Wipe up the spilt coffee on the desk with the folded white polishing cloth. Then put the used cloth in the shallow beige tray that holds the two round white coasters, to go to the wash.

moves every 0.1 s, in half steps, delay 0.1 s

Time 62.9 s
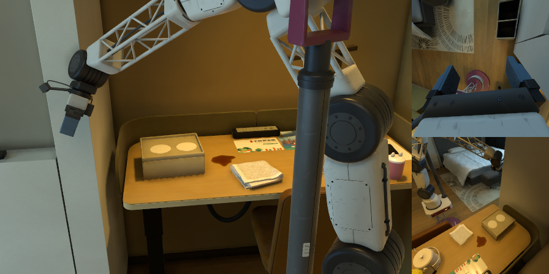C524 R397626543465585461470529591094e534518486

hold
R510500499
R526500498
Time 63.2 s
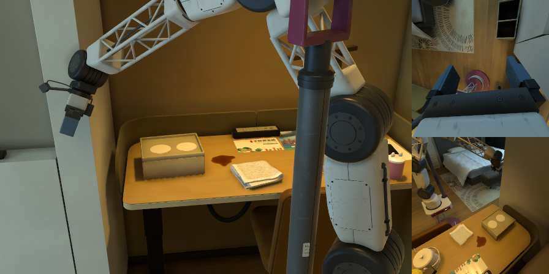C524 R398626543465585461470529591094e534518486

R552500499
R581502499500504500500
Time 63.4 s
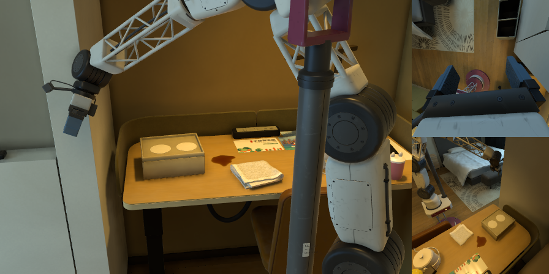C524 R401626543465585461470529591094e536517485

R599502502502508500500
R606504509504514499500
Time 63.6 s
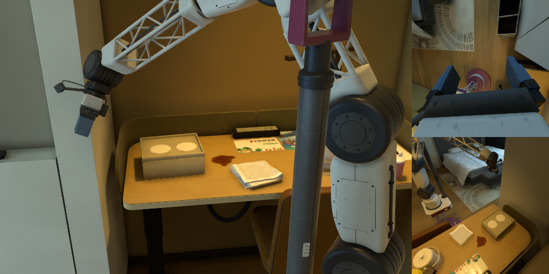C524 R411627543464585462472529591094e542515483

R607506517506520497500
R606508523506524497500
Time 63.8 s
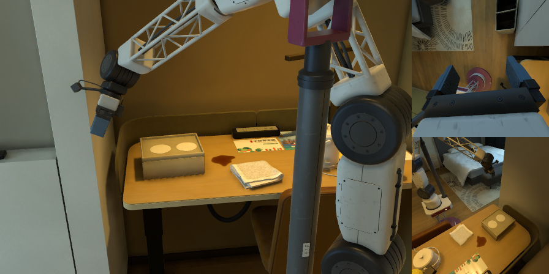C524 R422627544462586466477527593094e550512479

R603510530506524497500
R602512536506524497500
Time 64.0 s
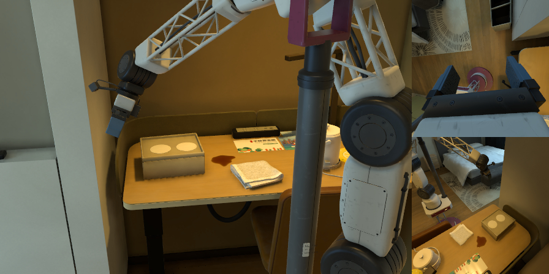C524 R434628547460587471486526596094e558510475

R601512542506524499500
R599514545506524499500
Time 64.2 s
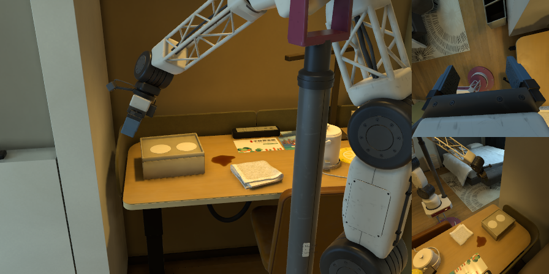C524 R445629551458588476495524597094e565509472

R600516547506524497500
R596518551508524497500
